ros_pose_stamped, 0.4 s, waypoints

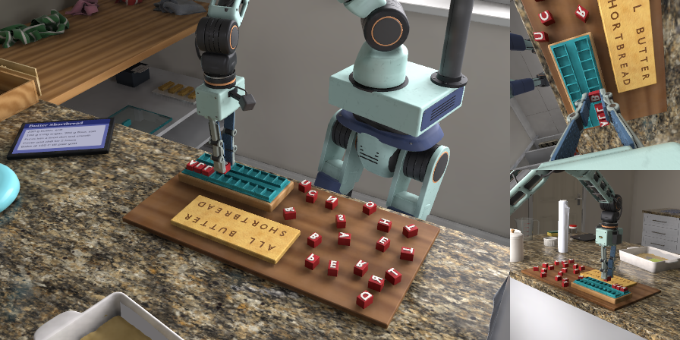R 511 -67 91, 0 0 -100, 98 22 0, 23. Base. Camera 1244 753 785, -59 -59 -55, -70 72 -2
pose: {position: {x: 0.5107, y: -0.0671, z: 0.0914}, orientation: {x: 0.625, y: 0.781, z: 0.001, w: 0.002}}
gripper: {position: 0.0232}
base: {forward: 0.0000, left: 0.0000, turn_left: 0.000}

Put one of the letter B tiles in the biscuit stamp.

pose: {position: {x: 0.5112, y: -0.0665, z: 0.0876}, orientation: {x: 0.624, y: 0.781, z: -0.002, w: 0.001}}
gripper: {position: 0.0174}
base: {forward: -0.0002, left: 0.0000, turn_left: 0.000}
